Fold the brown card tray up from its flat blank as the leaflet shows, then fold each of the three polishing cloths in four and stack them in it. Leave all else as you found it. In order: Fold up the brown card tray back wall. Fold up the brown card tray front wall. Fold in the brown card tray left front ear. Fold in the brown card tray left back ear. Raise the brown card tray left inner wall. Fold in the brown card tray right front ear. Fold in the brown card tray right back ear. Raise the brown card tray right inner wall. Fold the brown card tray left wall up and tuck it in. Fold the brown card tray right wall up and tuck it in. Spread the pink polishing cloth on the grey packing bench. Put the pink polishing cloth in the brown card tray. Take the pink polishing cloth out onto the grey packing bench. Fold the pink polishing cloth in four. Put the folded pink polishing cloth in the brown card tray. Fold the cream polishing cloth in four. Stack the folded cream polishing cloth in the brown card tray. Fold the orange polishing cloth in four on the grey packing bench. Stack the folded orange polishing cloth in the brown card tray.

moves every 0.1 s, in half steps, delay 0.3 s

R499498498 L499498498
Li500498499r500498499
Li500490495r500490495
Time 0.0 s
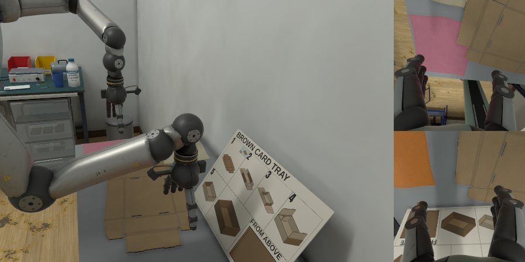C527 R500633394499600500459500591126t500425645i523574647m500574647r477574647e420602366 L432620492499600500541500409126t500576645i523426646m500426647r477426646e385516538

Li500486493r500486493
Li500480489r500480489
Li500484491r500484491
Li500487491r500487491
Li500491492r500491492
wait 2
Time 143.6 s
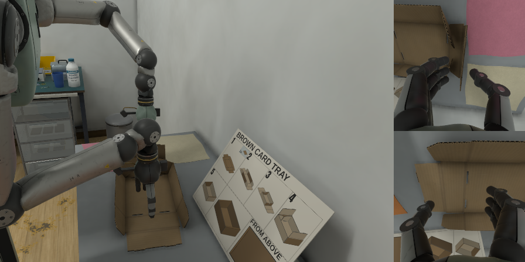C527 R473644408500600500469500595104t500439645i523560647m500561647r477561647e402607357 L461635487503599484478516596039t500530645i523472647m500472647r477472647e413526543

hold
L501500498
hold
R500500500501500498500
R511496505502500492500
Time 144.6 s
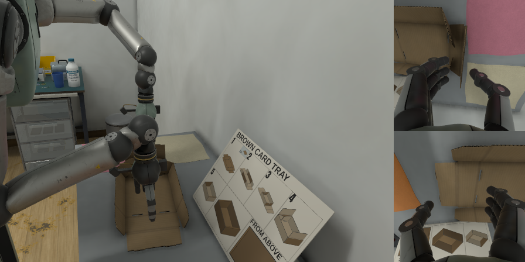C527 R477639405508600500469502595105t500438645i523560647m500561647r477561647e404607353 L461634487503599484478516596039t500530645i523472647m500472647r477472647e413526543

R557456570522490458500e574492458
R547454577528486460500e575486454
R531454583532480465500e580478450
R509458586535474472500e585468447
R478466585536470483500e587460449
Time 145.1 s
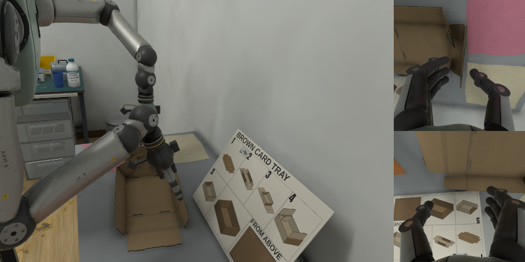C527 R495630421541590515463502593105t500438645i523560647m500561647r477561647e423605341 L461634487503599484478516596039t500530645i523472647m500472647r477472647e413526543

R445476578537466496500e584454451
R416490564533462509500e581448454
R394508537525462523500e576444459
R384524507516466533500e571438460
R385538474505472541500e565436460
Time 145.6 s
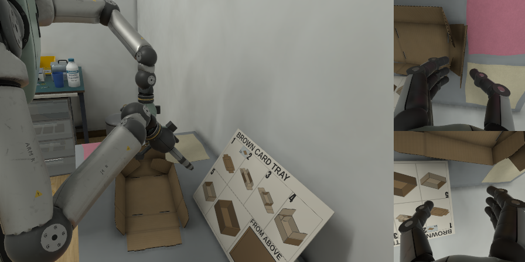C527 R492621443547572551441483579105t500438645i523560647m500561647r477561647e447593327 L461634487503599484478516596039t500530645i523472647m500472647r477472647e413526543

R390544447493478546500e558434462
R399544424485482548500e551434466
R412540413479490546500e540438468
R424536408476494543500e533444472
R438528410475498537500e525452476
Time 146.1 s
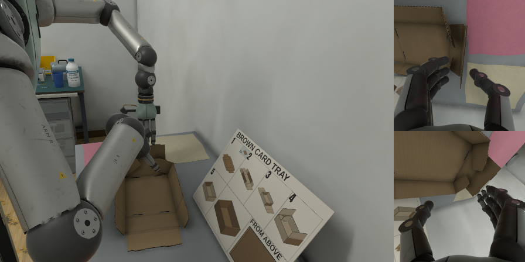C527 R462629440507577563434456561105t500438645i523560647m500561647r477561647e463577316 L461634487503599484478516596039t500530645i523472647m500472647r477472647e413525543

R450520418476502533500e518460480
R462514434480502526500e513468489
R474508453484502519500e510478493
R485504473491502510500
R493500490
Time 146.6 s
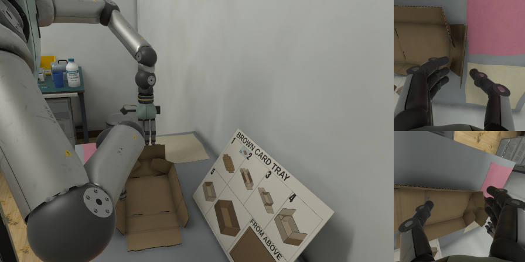C527 R443637415477586546451449570105t500438645i523560647m500561647r477561647e468564309 L461634487503599484478516596039t500530645i523472647m500472647r477472647e413525543

hold
hold
hold
R492504498498498499500 L503500474504500501500
R485508494 L508502448508500502500
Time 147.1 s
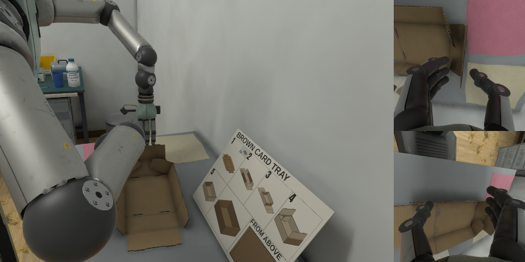C527 R442638412473586543454450573105t500438645i523560647m500561647r477561647e468563308 L461634487503599484478516596039t500530645i523472647m500472647r477472647e413526543

R483510493 L509502436510500503500e565500452
R486510492500498500500 L509502438512500501500
R483510493 L509500438512500501500
R483510493 L509502438510500503500
R488514497 L510502441510498503500
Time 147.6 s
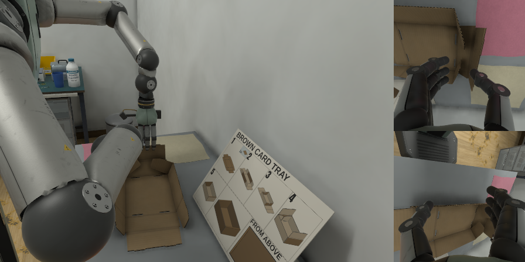C527 R439640411473587541452450573105t500438645i523560647m500561647r477561647e467564308 L463635475502600491478509597039t500530645i523472647m500472647r477472647e425526533

R496518499 L509506444510498501500
R498520499 L506526462506500500500
R498520501 L501548482
R497520503 L499558496
R498520501 L499558498e505534483
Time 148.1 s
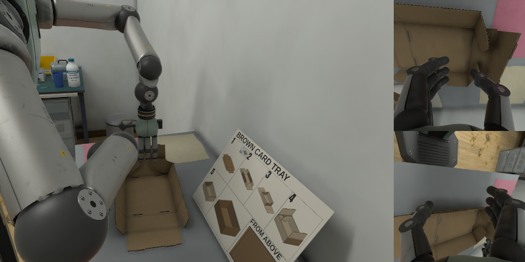C527 R437644409472587541452450572105t500438645i523560647m500561647r477561647e465566307 L466638460500600500477500597040t500530645i523472647m500472647r477472647e438530518

R498520499 L499558496e505530481
R498520499 L500556494
R498520499 L499548496
R498520501 L498540499
R498520501 L498536501
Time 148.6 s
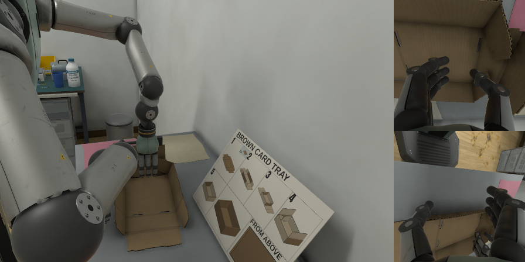C527 R437650410472587541452450573105t500438645i523560647m500561647r477561647e464568308 L466654458500600500477500597040t500530645i523472647m500472647r477472647e439539513

R498518501 L498534501
R498510501 L498522501
R498502499500500500500
hold
hold
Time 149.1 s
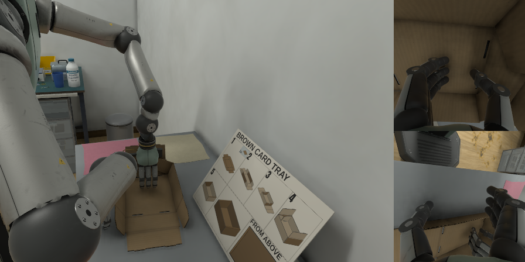C527 R437655410472587541452450572105t500438645i523560647m500561647r477561647e463569308 L466663458500600500477500597040t500530645i523472647m500472647r477472647e439546510

hold
hold
L496498501
R497498503 L495498503
hold
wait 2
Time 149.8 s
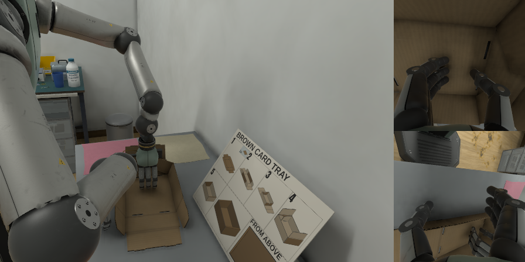C527 R437655410472587541452450572105t500438645i523560647m500561647r477561647e463569308 L466663458500600500477500597040t500530645i523472647m500472647r477472647e439546511

L498504501
L498512499
L498518499
L498524501m500499500
L498524501t500499500
Lm500498500r500499500
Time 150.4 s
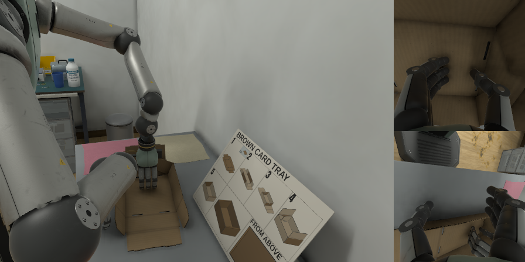C527 R437655410472587541452450572105t500438645i523560647m500561647r477561647e463569308 L466664458500600500477500597039t500530645i523473646m500473647r477472647e439546510

L497522503
L497520503t500498501i500498501m500497501
Lt500498500i500500501m500500501r500501500
Lt500494499i500502500m500502500r500503500
Lt500491499i500505500m500504500r500505500
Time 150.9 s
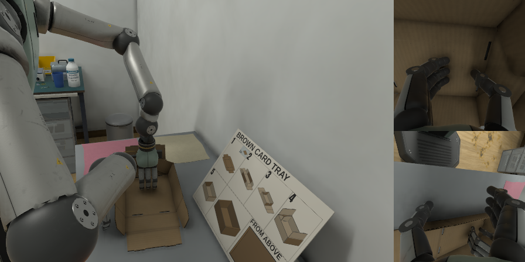C527 R436655410472587541452450572105t500438645i523560647m500561647r477561647e463570309 L466664458500600500477500597039t500531644i523473646m500474646r477473646e439547510

hold
Lt500490499
hold
Lt500493499i500502500m500502500r500501500
R511498505 Lt500496499i500501500m500500501r500499500
R532496511 Lt500497500i500500501m500499500
R544492512 Lt500498500r500498500
R542488505500498500500 Lt500499501i500499501m500498501r500498501
R534484503500492500500
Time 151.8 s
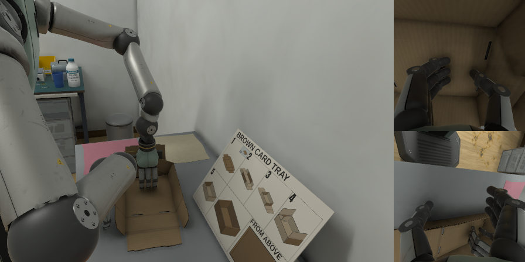C527 R438655410472587541452450572105t500438645i523560647m500561647r477561647e464569309 L466664458500600500477500597036t500529644i523474646m500475646r477476646e439547510

R530484504500488500500 Lm500499501
R528482510500484500500
R527482516500482500500
R523484521500482500500 Lt500500501m500498501r500498501
R520486524500484500500
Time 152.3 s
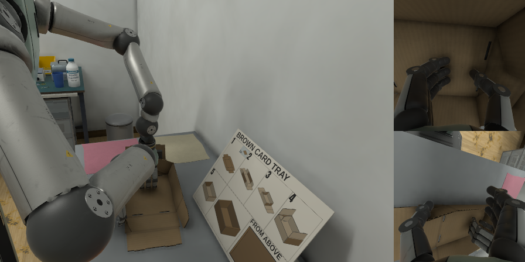C527 R448651412470587540448450569105t500438645i523560647m500561647r477561647e469567312 L466664458500600500477500597036t500529644i523474646m500475646r477475646e439547510

R515488529498484499500t500500499 Li500499501
R512488532498482499500 Lt500501501r500497501
R505490535500482500500
R498492537500482500500
R494496536500484500500t500501500
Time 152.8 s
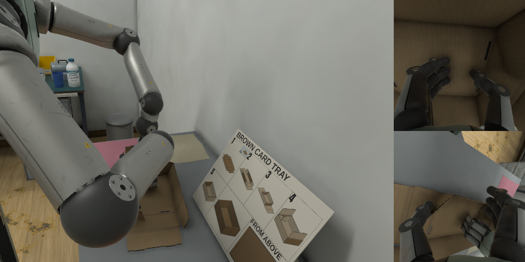C527 R454647418463587534437450559106t500438645i523560647m500561647r477561647e475569323 L466664458500600500477500597036t500529644i523474646m500475646r477475646e439547510

R491498533500484500500
R486500529500484500500
R482502528501486498500t500501501
R481504524498488499500
R483504518498490499500
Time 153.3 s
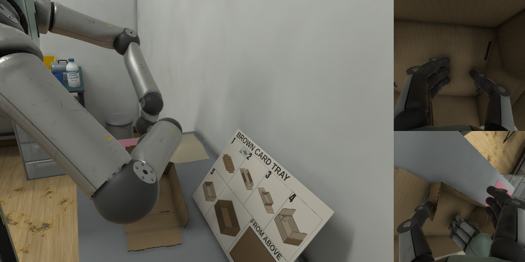C527 R453646426458586529429449549106t500437644i523560647m500561647r477561647e480572335 L466664458500600500477500597036t500529644i523474646m500475646r477475646e439547510

R486502515500492500500t500502501
R487502509500494500500
R493502504500496500500
R495502503
hold
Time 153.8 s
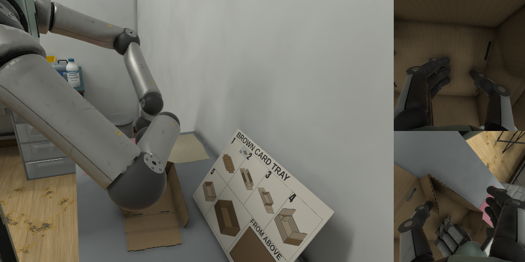C527 R449647431456587524425450542105t500438645i523560647m500561647r477561647e481574342 L466664458500600500477500597036t500529644i523474646m500474646r477475646e439547510

hold
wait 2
Rt500500499
R500500500
hold
hold
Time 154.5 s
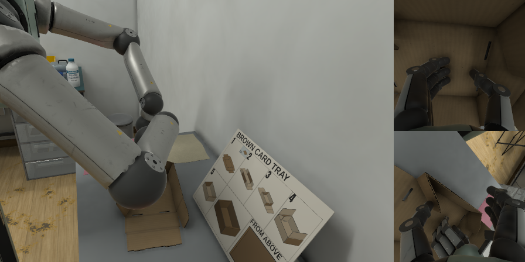C527 R448647431456587524424450542104t500439645i523560647m500561647r477561647e481574343 L466664458500600500477500597036t500529644i523474646m500474646r477475646e439547510

hold
R510496493500506500500t500500501
R520492481500514500500
R523494469500518500500e497482449
R520496464502520501500
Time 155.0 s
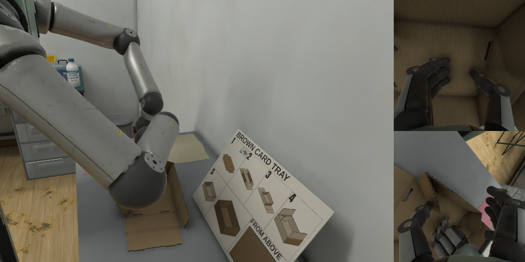C527 R449647431457587524425450543105t500438644i523560647m500561647r477561647e481573342 L466664458500600500477500597036t500529644i523474646m500474646r477475646e439547510

R517498461502520501500
R509502459500520500500
R501506461500520500500
R499508466500520500500
R514502479500520500500
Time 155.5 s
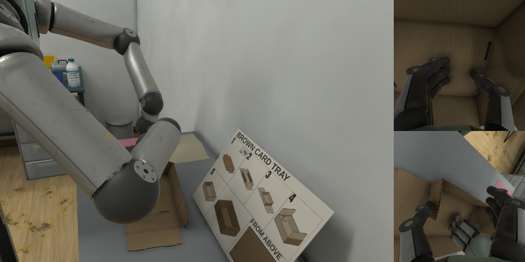C527 R454646422461586532433450554105t500438645i523560647m500561647r477561647e477569326 L466664458500600500477500597036t500529644i523474646m500474646r477475646e439547510

R531494492500520500500
R540490497500520500500 L495522503
R542490499500520500500
R542490499500522500500
R541488501500522500500
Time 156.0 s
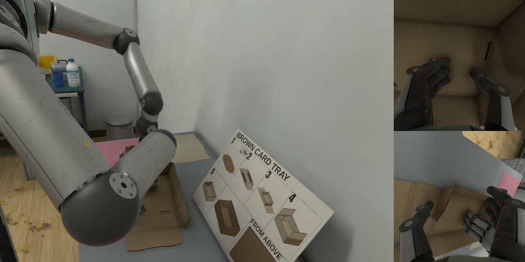C527 R458646416468587538444450566105t500438645i523560647m500561647r477561647e474566317 L466664458500600500477500597036t500529644i523474646m500474646r477475646e439547510

R550484508500520500500
R553480517500518500500
R556478522500518500500
R558478522500518500500
R556478522500518500500
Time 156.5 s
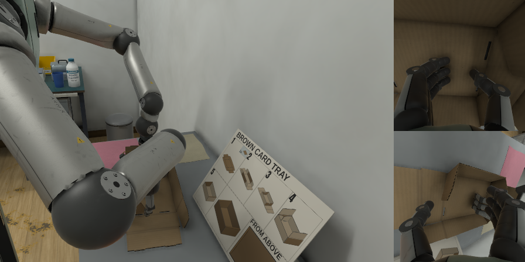C527 R471643416476586544458450576105t500438645i523560647m500561647r477561647e474563315 L466664458500600500477500597036t500529644i523474646m500474646r477475646e439547510

R554480521500518500500
R554486521500514500500
R553494519498512499500
R551498518499510498500
R549500520501510498500
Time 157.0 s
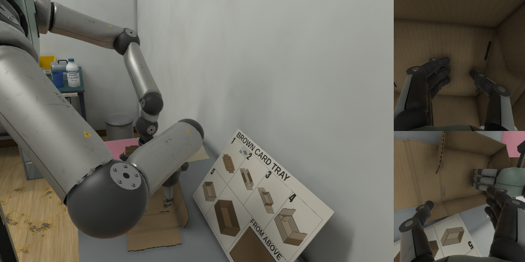C527 R487638422483586547471449581105t500438645i523560647m500561647r477561647e478562319 L466664458500600500477500597036t500529644i523474646m500474646r477475646e439547510

R549500518500510500500
R549502518500508500500
R544516514
R534532512
R519544507
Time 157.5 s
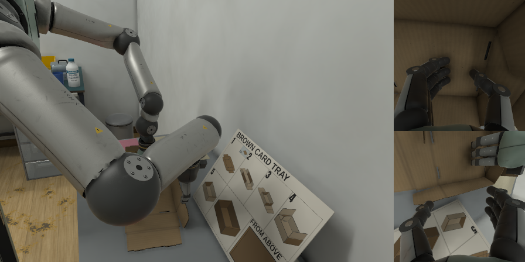C527 R501637426487586549479450584105t500438645i523560647m500561647r477561647e481563326 L466664458500600500477500597036t500529644i523474646m500474646r477475646e439547510

R505550504
R500550500e497514512
R499544502e497512512
R499530502e498508508
hold
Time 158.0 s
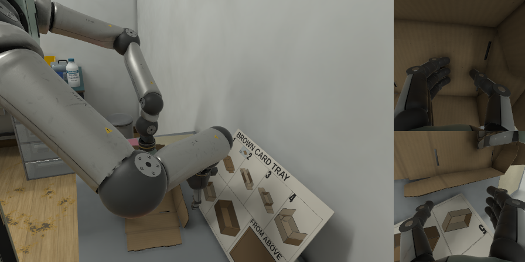C527 R507648428488586549479450584105t500438645i523560647m500561647r477561647e481567331 L466664458500600500477500597036t500529644i523474646m500474646r477475646e439547510

hold
hold
hold
R483502495500502500500
R466502488
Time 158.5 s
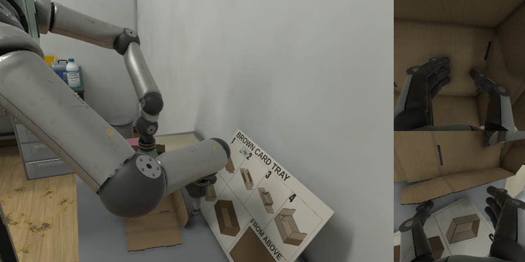C527 R507653428488586549479450584105t500438645i523560647m500561647r477561647e481568331 L466664458500600500477500597036t500529644i523474646m500474646r477475646e439547510

R464500486
R472494488498502499500
R478494490500510500500
R477492494500516500500
R474492495500520500500t500499499
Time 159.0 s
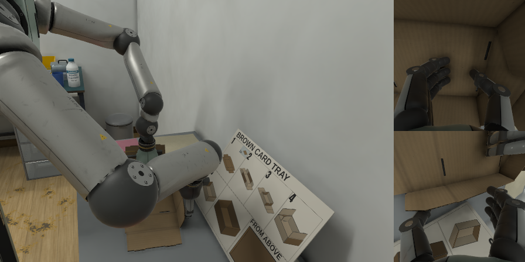C527 R501653425489587549481450585105t500438645i523560647m500561647r477561647e478568326 L466664458500600500477500597036t500529644i523474646m500474646r477475646e439547510

R475490501500520500500
R474492505500520500500
R473492509500520500500
R475492514500520500500
R477494516500520500500
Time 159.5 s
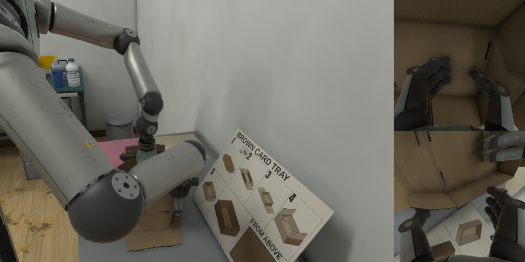C527 R494650425499587550497450587106t500437645i523560647m500561647r477561647e474569320 L466664458500600500477500597036t500529644i523474646m500474646r477475646e439547510

R480494521500520500500
R481494524500520500500
R486496527500522500500t500501501
R488496528500520500500
R491498531500520500500t500502501
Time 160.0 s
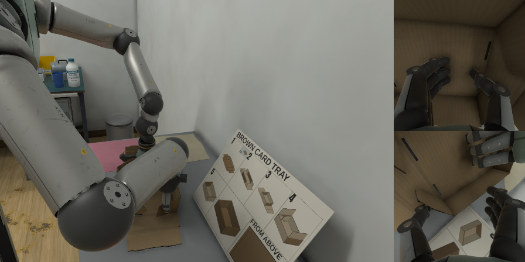C527 R489649429508587549513450586106t500437644i523560647m500561647r477561647e471572320 L466664458500600500477500597036t500529644i523474646m500474646r477475646e439547510

R498500531500520500500
R500500531500520500500
R503500528500518500500
R507500527500516500500t500502500
R510502525500516500500
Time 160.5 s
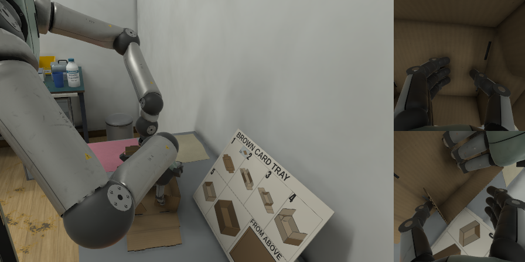C527 R488649436516587547527450582106t500437645i523560647m500561647r477561647e470577326 L466664458500600500477500597036t500529644i523474646m500474646r477475646e439547510

R510502524500514500500
R509502521500512500500
R506500514
hold
hold
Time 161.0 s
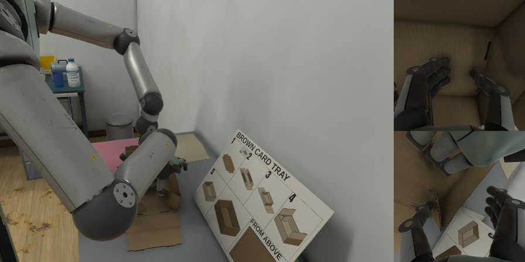C527 R491649443522587544539450578105t500438645i523560647m500561647r477561647e470581333 L466664458500600500477500597036t500529644i523474646m500474646r477475646e439547510

hold
hold
R492500485500492500500t500499500
R486498469501482498500
R486496459501474498500
R491496456500470500500
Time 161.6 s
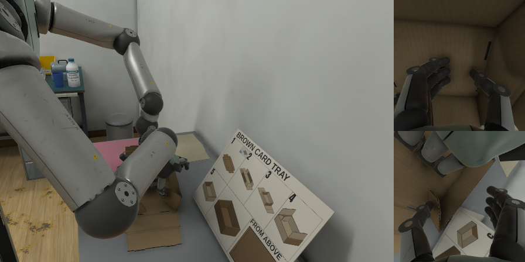C527 R491649443522587545539450578104t500439645i523560647m500561647r477561647e470581332 L466664458500600500477500597036t500529644i523474646m500474646r477475646e439547510

R499500458500470500500
R507502460500470500500e509466467
R514504464499472502500
R517504467499474502500
R507500460494478500500
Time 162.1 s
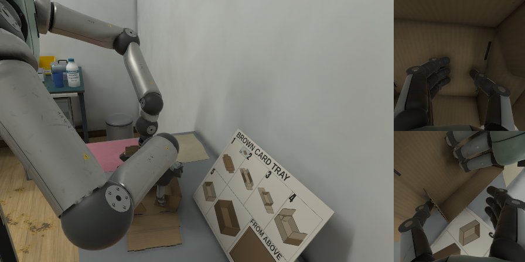C527 R488649432511587549518450585105t500438645i523560647m500561647r477561647e471573321 L466664458500600500477500597036t500529644i523474646m500474646r477475646e439547510

R496490453488482499500
R489486451485484500500
R489488449485484500500
R488492445484486500500
R487496440480488499500
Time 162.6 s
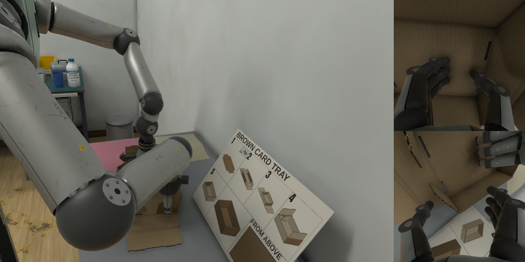C527 R490648420501589545499455589105t500438645i523560647m500561647r477561647e473566316 L466664458500600500477500597036t500529644i523474646m500474646r477475646e439547510

R489498437478488498500
R489498435478488498500
R487498434476490496500
R487498436476490496500
R488498439478488498500
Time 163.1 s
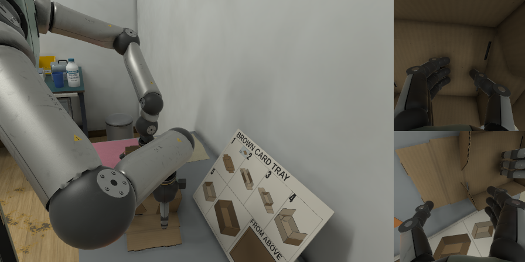C527 R486647404497595530487470595105t500438645i523560647m500561647r477561647e474560312 L466664458500600500477500597036t500529644i523474646m500474646r477475646e439547510

R489498443480490499500
R491498464486494498500
hold
hold
hold
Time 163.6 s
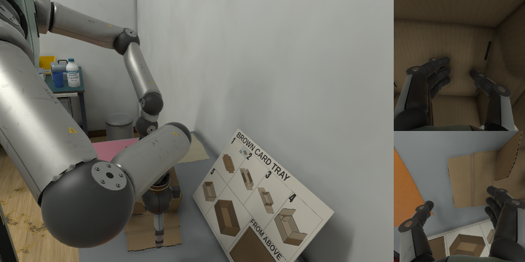C527 R483646387498599511478489597105t500438645i523560647m500561647r477561647e474557309 L466664458500600500477500597036t500529644i523474646m500474646r477475646e439547510

hold
Rt500498500i500507499m500502500r500507499
Rt500493501i500522495m500506501r500518496
Rt500492501i500529491m500510500r500533489
Rt500492501i500532486m500511500r500532486
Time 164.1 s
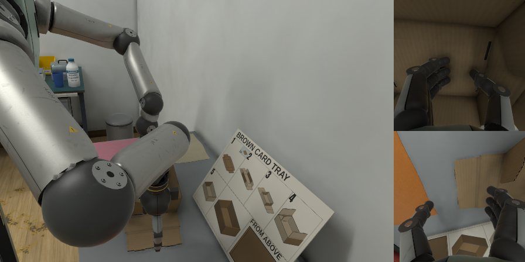C527 R483646386498600509477490597107t500437645i523563647m500562647r477564646e474557310 L466664458500600500477500597036t500529644i523474646m500474646r477475646e439547510

Rt500493499i500524486r500522488
Rt500494499r500511492
Rr500507495
hold
R500500500t500502500m500498500
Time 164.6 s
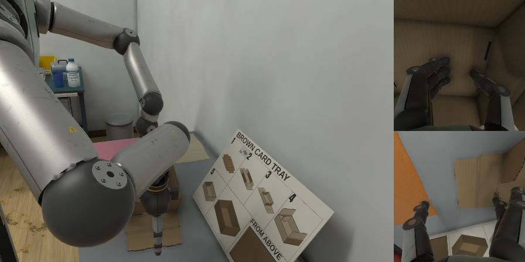C527 R483646386498600509477490597126t500427645i523600632m500574647r477599632e474557310 L466664458500600500477500597036t500529644i523474646m500474646r477475646e439547510

R500504500t500507500i500501499m500494500
R500508500t500510500m500491500
R499510502t500511500m500490500
R499512502t500510500m500490500
R498512501t500508500m500490500
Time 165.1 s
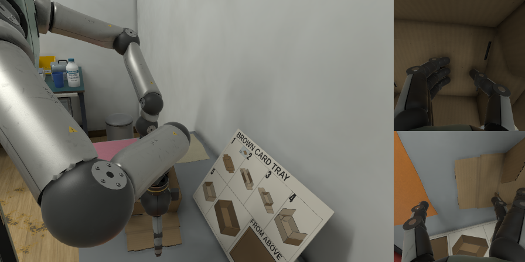C527 R483647386498600509477490597120t500430645i523602629m500568647r477601631e474557310 L466664458500600500477500597036t500529644i523474646m500474646r477475646e439547510

R498510499t500506499m500490499
R500510500t500505499m500490499
R500510500t500506500m500490500
R499510502t500507500m500489498
R499510502t500508500m500488493
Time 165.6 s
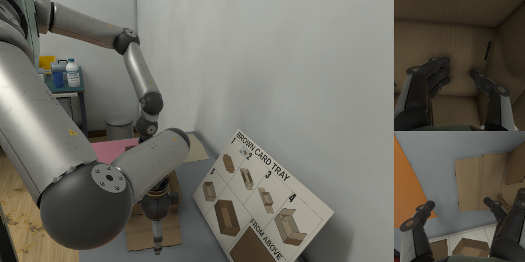C527 R483650386498600509477491597093t500442645i523603629m500553647r477601631e473558310 L466664458500600500477500597036t500529644i523474646m500474646r477475646e439547510

R499512502t500509500m500488489
R499510502t500509498m500489486
R500510500t500509496m500490490
R500510500t500509492m500497494
R498512501500498500500t500509490m500497498
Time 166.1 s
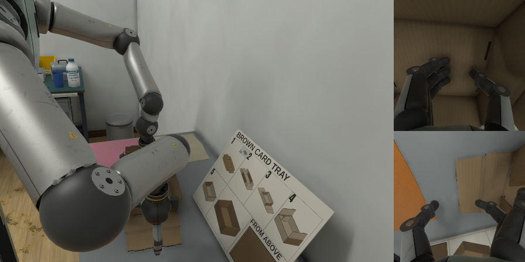C527 R483653386498600509477491597065t500452645i523603629m500535636r477601631e473560310 L466664458500600500477500597036t500529644i523474646m500474646r477475646e439547510

R498510501t500509487
R500510500t500509490m500498500
R500510500t500505499i500499501m500496499r500501499
R500510500t500505503i500495504m500486495r500499501
R500510500t500496502i500500499m500499500r500502498
